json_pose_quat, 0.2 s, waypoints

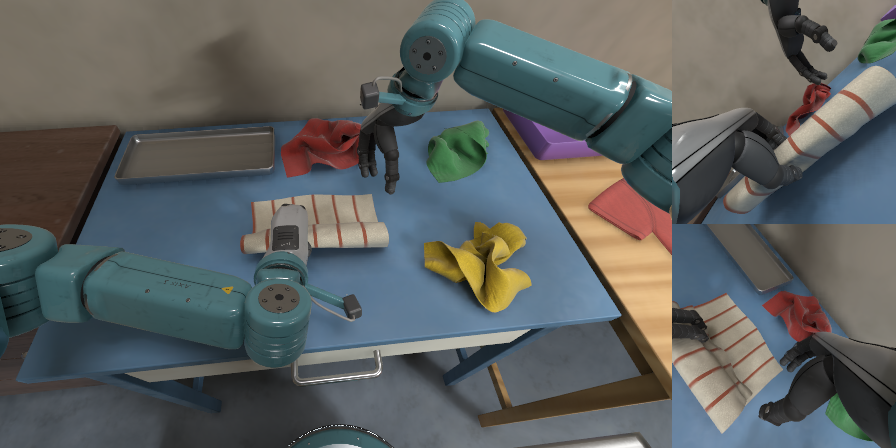R 542 -116 878, -42 0 -91, 88 26 -41, 65, tips 15 7 124, 21 87 126, 4 86 125. L 480 27 818, 49 0 -87, -87 1 -49, 19, tips 15 -25 125, 21 -59 125, 4 -59 126. Base. Head -6 54. Camera 178 -7 1262, 58 -6 -81, -10 -99 0
{"right": {"position": [0.542, -0.116, 0.878], "rotation": [0.173, -0.596, -0.773, 0.131], "gripper": 0.065, "thumb": [0.015, 0.007, 0.124], "index": [0.021, 0.087, 0.126], "middle": [0.004, 0.086, 0.125]}, "left": {"position": [0.480, 0.027, 0.818], "rotation": [0.181, -0.681, 0.686, -0.180], "gripper": 0.019, "thumb": [0.015, -0.025, 0.125], "index": [0.021, -0.059, 0.125], "middle": [0.004, -0.059, 0.126]}, "base": [0.000, 0.000, 0.000], "head": [-0.100, 0.948]}

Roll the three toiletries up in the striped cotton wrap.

{"right": {"position": [0.542, -0.115, 0.878], "rotation": [0.174, -0.596, -0.773, 0.132], "gripper": 0.064}, "left": {"position": [0.479, 0.027, 0.823], "rotation": [0.162, -0.686, 0.690, -0.163], "gripper": 0.004, "thumb": [0.016, -0.040, 0.121], "index": [0.020, -0.052, 0.123], "middle": [0.004, -0.053, 0.124]}}
